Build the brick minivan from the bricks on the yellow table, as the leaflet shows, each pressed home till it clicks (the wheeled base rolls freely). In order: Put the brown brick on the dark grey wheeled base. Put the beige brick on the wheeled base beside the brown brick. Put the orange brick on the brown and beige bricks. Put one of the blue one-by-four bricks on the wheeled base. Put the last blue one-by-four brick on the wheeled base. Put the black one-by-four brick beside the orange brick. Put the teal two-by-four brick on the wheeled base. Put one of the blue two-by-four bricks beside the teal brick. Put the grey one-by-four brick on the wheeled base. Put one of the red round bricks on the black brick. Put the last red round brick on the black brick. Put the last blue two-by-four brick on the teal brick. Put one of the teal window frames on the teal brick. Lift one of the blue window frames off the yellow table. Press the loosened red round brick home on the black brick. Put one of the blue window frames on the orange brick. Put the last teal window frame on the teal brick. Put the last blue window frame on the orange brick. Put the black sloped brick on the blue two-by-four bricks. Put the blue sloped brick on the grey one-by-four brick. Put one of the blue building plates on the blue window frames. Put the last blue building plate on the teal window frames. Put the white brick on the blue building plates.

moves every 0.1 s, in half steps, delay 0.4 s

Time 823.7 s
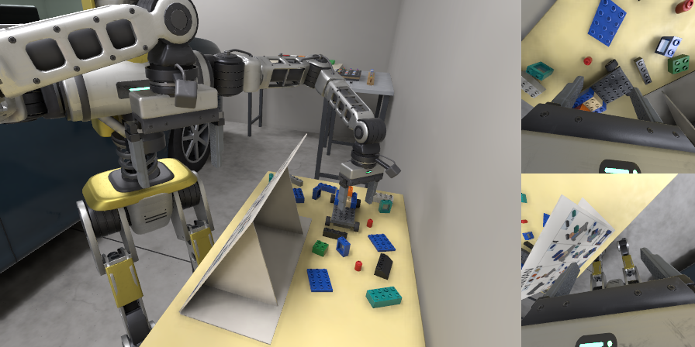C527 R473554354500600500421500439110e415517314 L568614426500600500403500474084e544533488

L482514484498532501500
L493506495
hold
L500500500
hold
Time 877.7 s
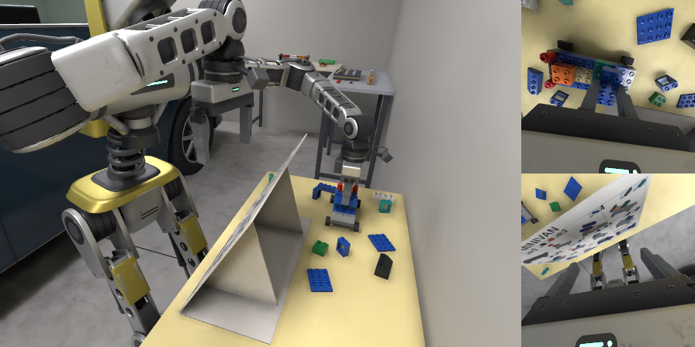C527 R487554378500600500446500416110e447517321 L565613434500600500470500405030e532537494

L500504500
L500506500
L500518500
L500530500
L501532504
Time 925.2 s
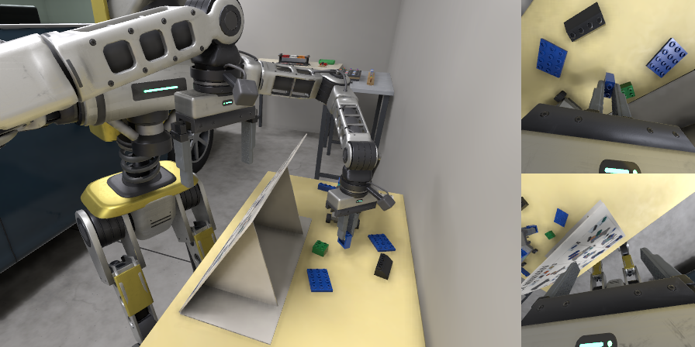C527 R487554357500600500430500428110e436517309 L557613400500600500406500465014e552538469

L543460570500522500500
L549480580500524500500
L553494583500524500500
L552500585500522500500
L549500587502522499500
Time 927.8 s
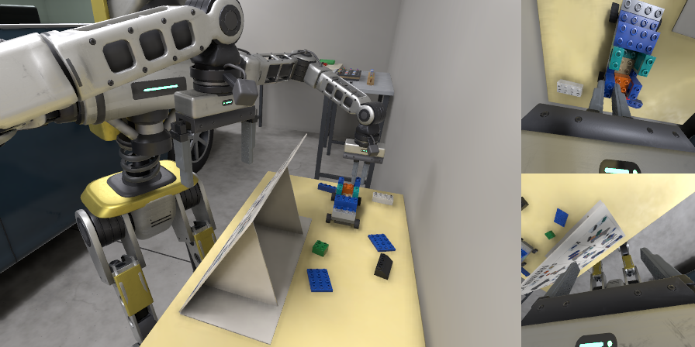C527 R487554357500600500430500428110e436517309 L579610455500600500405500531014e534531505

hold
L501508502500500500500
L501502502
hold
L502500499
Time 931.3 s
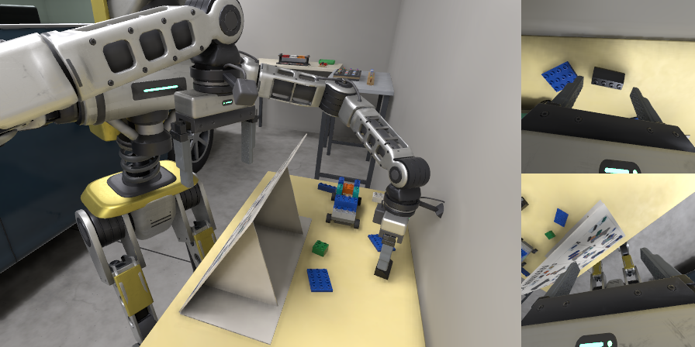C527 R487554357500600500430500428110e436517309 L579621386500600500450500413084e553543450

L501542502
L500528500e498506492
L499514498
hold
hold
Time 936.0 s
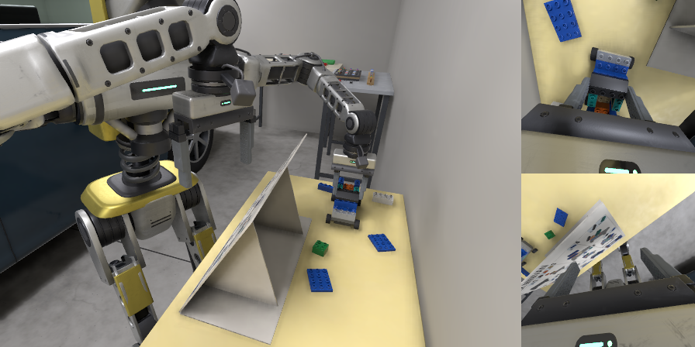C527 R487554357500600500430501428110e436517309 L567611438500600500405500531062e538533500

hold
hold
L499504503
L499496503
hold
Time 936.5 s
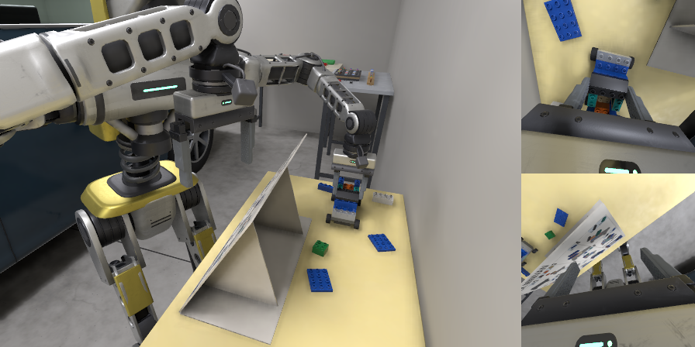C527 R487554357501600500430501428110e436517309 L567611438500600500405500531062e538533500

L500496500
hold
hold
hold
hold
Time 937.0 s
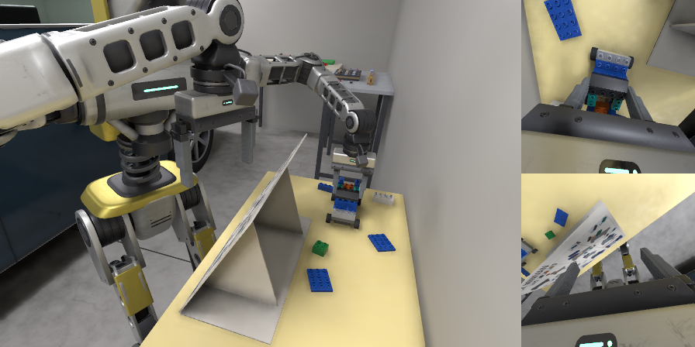C527 R487554357500600500430500428110e436517309 L567610438500600500405500531062e538533500

L500502500
hold
L500504500
L500504500
L500508500
L500518500
L500530500
L501532502
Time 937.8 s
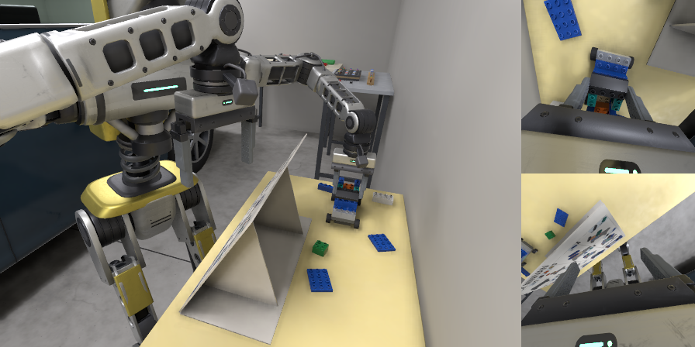C527 R487554357500600500430500428110e436517309 L567611438500600500405500531062e538533500

hold
L501516506
L501504506
L500502504
hold
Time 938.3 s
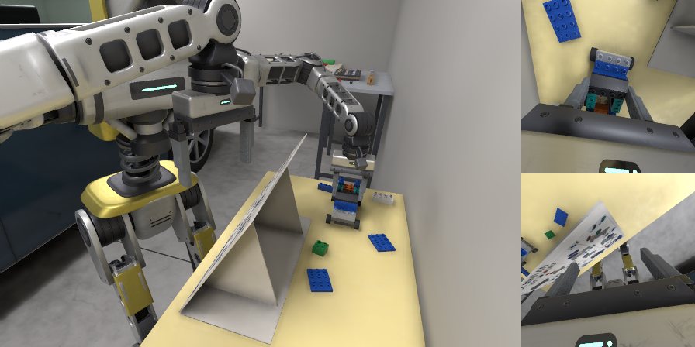C527 R486554357501600500430501428110e436517309 L567612437501600499405501531062e539533499

hold
hold
L501502502501500502511
hold
L500502500
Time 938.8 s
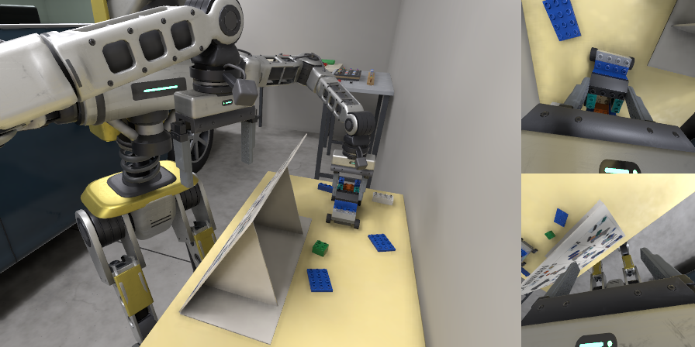C527 R487554357500600500430500428110e436517309 L567612438501600499405501531062e538533500

hold
L500496500
L500480500
L499462505
L497462539500504500500
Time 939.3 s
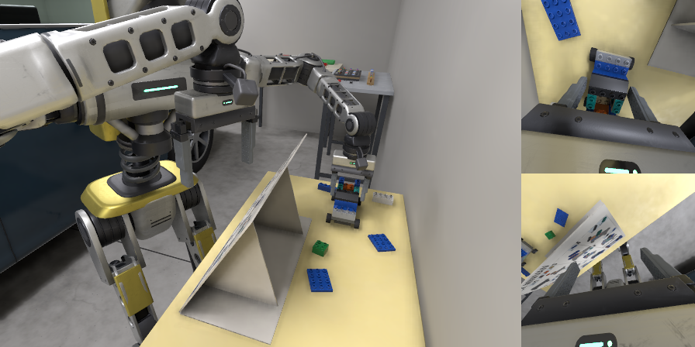C527 R487554357500600500430500428110e436517309 L567612438500600500405500531073e538533500

L493472576500510500511
L490486598500512500500
Re500500500 L490496606500512500500e427496561
L493510606500512500500e427500554
L492526602500512500500
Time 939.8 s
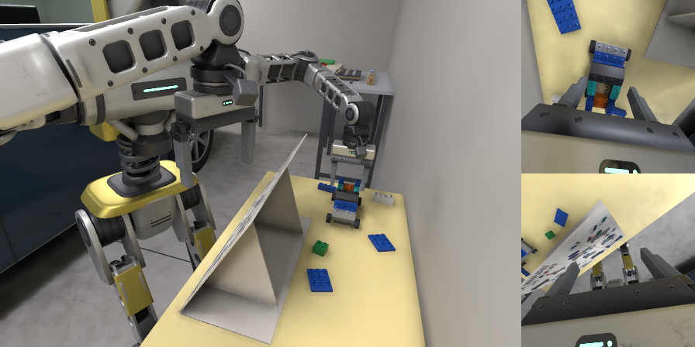C527 R487554357500600500430500428110e436517309 L566604446500600500406500535073e532531507

L493550587502512499500
L493570567503510501500
L496566544500508500500
L498550524500506500500
L499526510
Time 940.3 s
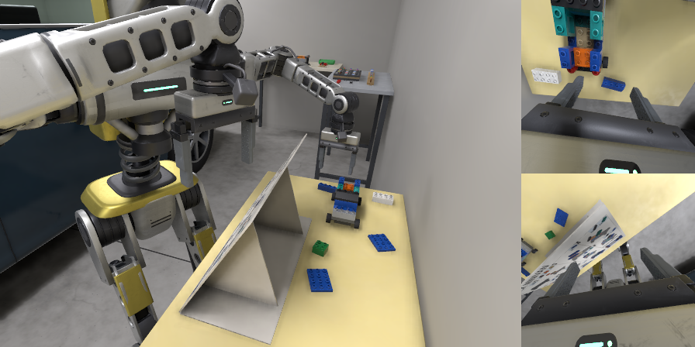C527 R487554357500600500430500428110e436517309 L564610474500600500411500545084e514529520

L501508502
hold
hold
L500522500
L500542500e518508492
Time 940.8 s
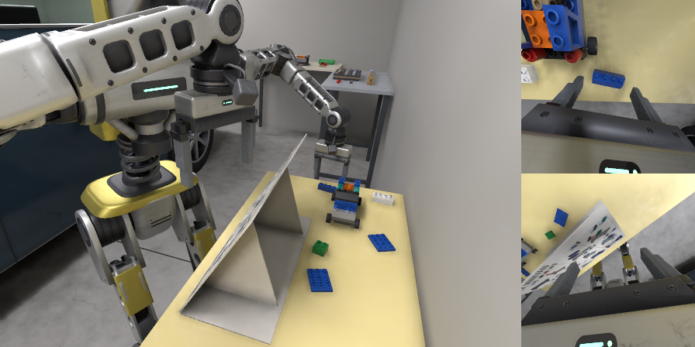C527 R487554357500600500430500428110e436517309 L563621481500600500413500549084e515529519

L500540500e517508493
L500526500
L500514500
hold
hold
L498498501500500500466
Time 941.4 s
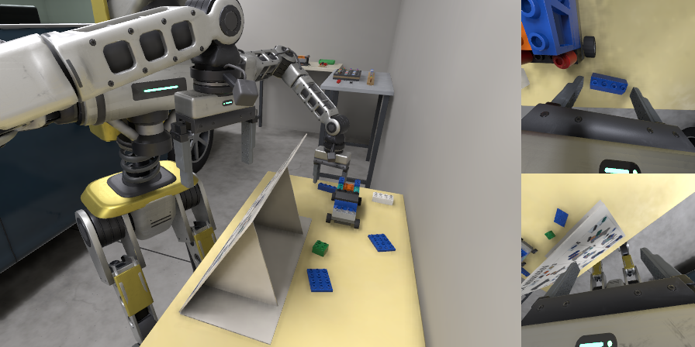C527 R487554357500600500430500428110e436517309 L563628481500600500413500549084e519530517

hold
L500500500
hold
hold
hold
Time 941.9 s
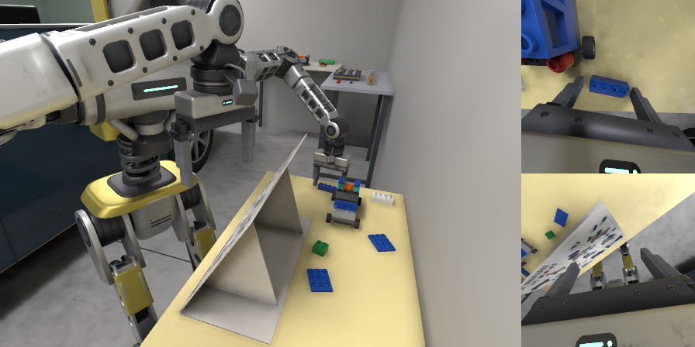C527 R487554357500600500430500428110e436517309 L563629481500600500413500549063e519530517

L500488500
L502474499500496500500
L508466498500468500500
L514466496500436500500
L519466496500420500500e494504506
L520464495500416500500e495508503
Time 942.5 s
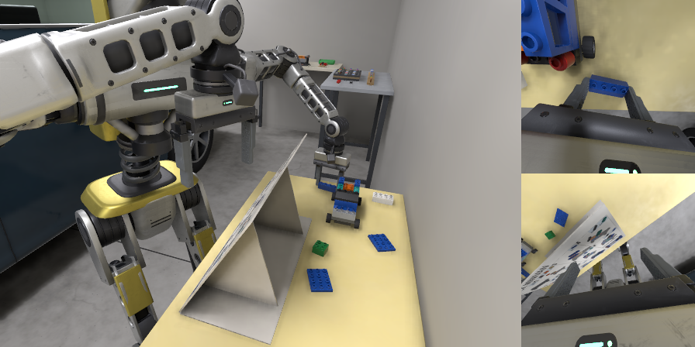C527 R487554357500600500430500428110e436517309 L563626481500600500412500548062e518530518

L520462495500416500500
L518464494500416500500
L516468491500414500500
L513470490500414500500
L509472488500414500500e503504501
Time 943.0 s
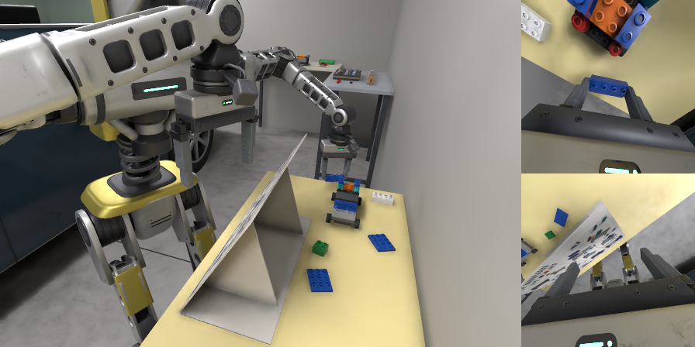C527 R487554357500600500430500428110e436517309 L568616479500600500402500479062e516530519

L508472482500414500500e502506496
L509466472500416500500e510506494
L507462464500416500500e516504491
L502464452500414500500e521502488
L498468441500414500500e527502482
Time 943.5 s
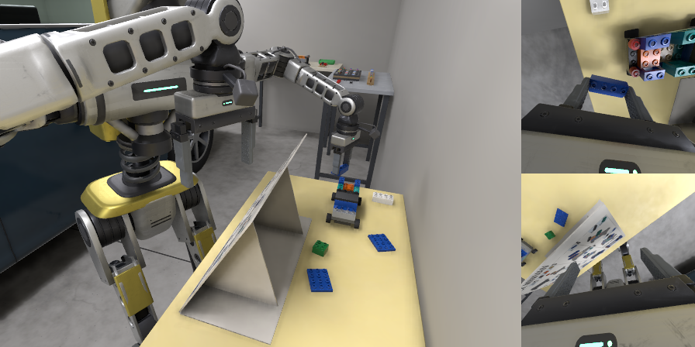C527 R487554357500600500430500428110e436517309 L571608476500600500449500414062e517531518

L493476425498414501500
L487484415498414501500
L482492411500414500500
L479500408500414500500
L478516406500416500500
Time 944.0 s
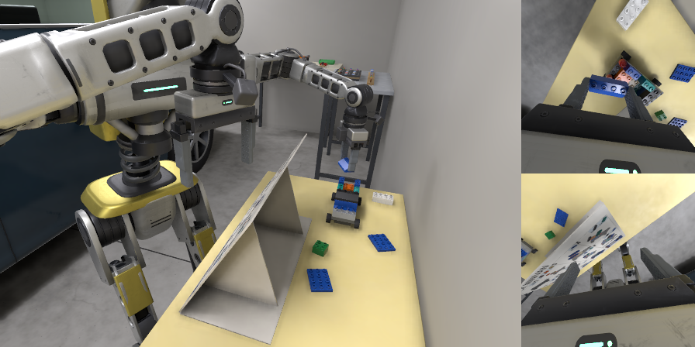C527 R487554357500600500430500428110e436517309 L571598459500600500534500406062e524531514

L478530411500422500500
L483538431500438500500
L487536454497456499500
L493520476497478499500
L499506494
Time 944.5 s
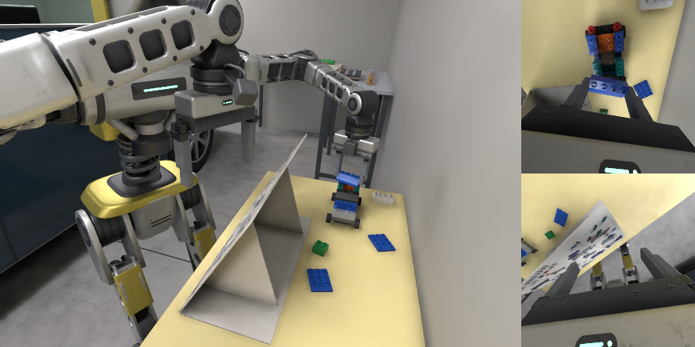C527 R487554357500600500430500428110e436517309 L566601436500600501587501450062e538532501

L500500500
L500500500500500500500
L500500500
hold
hold
L501512502
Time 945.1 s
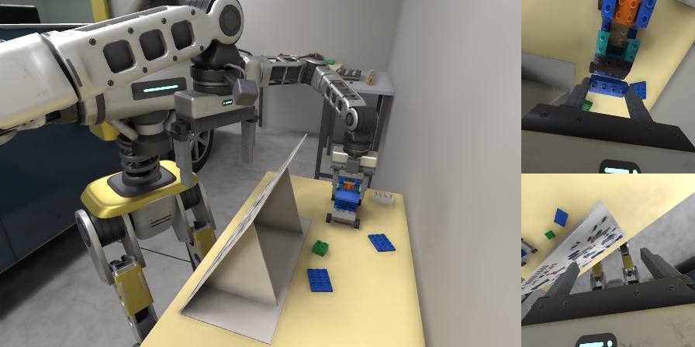C527 R487554357500600500430500428110e436517309 L564606430500600500595500469062e541533496

L501524502500498500500
L501528502
L501528502
L501526502
L501522502
L501514502
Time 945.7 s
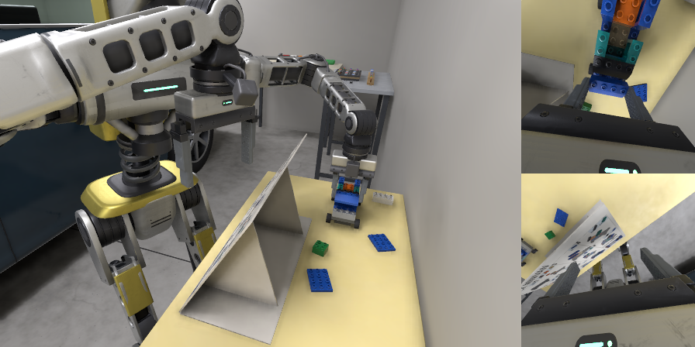C527 R487554357500600500430500428110e436517309 L564610430500600500595500469062e542533495

L500512500
L500522500e507498491
L500532500
L500534504
hold
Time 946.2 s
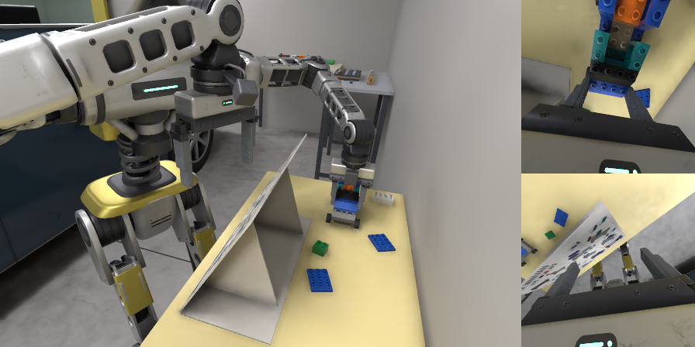C527 R487554357500600500430500428110e436517309 L565615430500600500595500469062e542534494

L502522508
L501514506
L499506503
L499504503
hold
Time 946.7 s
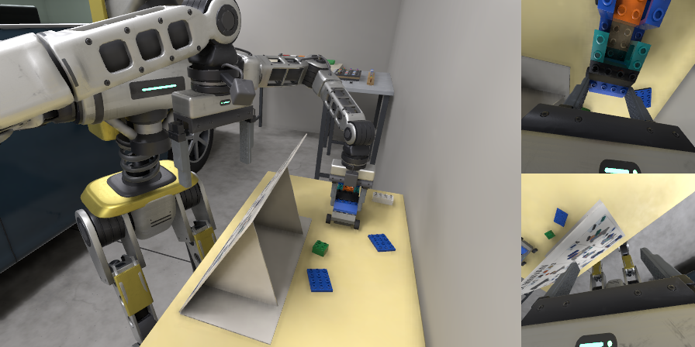C527 R486554357501600500430501428110e436517309 L565616430500600500595500469062e543534493

hold
hold
hold
L501518502
L501528502
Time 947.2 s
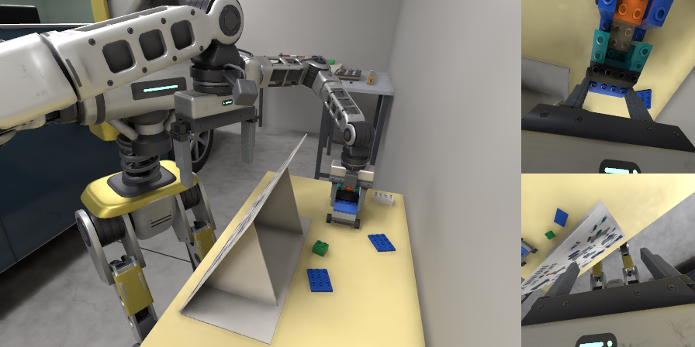C527 R487554357500600500430500428110e436517309 L565616430500600500595500469062e543534493

L500530504
L500528504
L501518506
L501506506
L500504504
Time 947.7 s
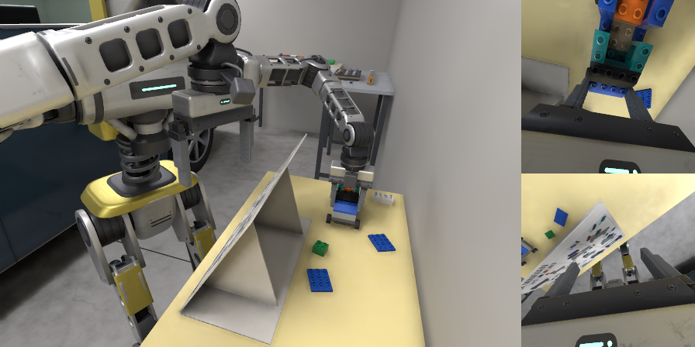C527 R486553357501600500430501428110e436517309 L564616430500600500595500469062e543534493

hold
hold
hold
hold
hold
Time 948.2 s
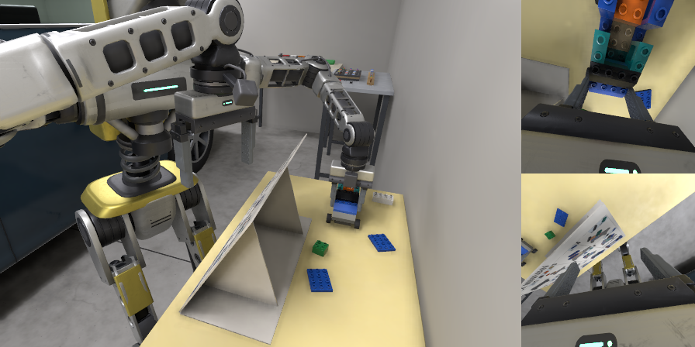C527 R487554357500600500430500428110e436517309 L565616430500600500595500469062e543534494

hold
hold
L500500500500500500500
hold
hold
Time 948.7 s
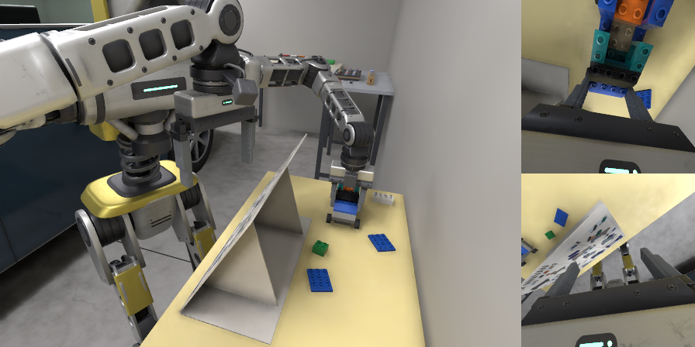C527 R487554357500600500430500428110e436517309 L565616430500600500595500469062e543534494

hold
L500500500500500500511
hold
hold
L501486502
L501468502
